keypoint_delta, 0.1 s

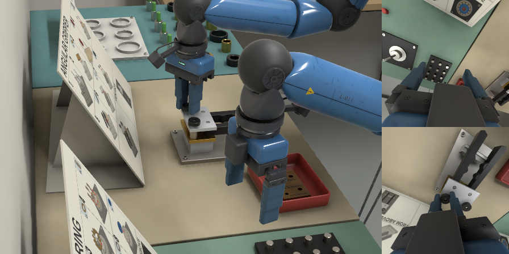R 19 678 1191, 0 100 0, 76 0 -65, 24. L 116 607 788, 0 100 0, -45 0 89, 94. Base. Camera 770, 2 52 85, 100 -4 0

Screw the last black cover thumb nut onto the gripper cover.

R500501500505501523494500477 L500500500 B500500500
